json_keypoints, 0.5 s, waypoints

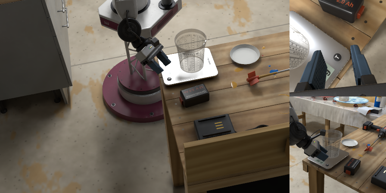R 537 586 90, 0 76 -65, 100 0 0, 41. Camera 1574 1421 1398, -49 -45 -74, -58 81 -11
{"arm": {"points": [536.5, 494.9, 168.1, 506.4, 586.3, 90.2, 567.1, 586.1, 90.2]}}

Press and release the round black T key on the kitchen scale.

{"arm": {"points": [555.9, 439.3, 224.3, 498.9, 530.4, 146.2, 612.9, 530.2, 145.9]}}
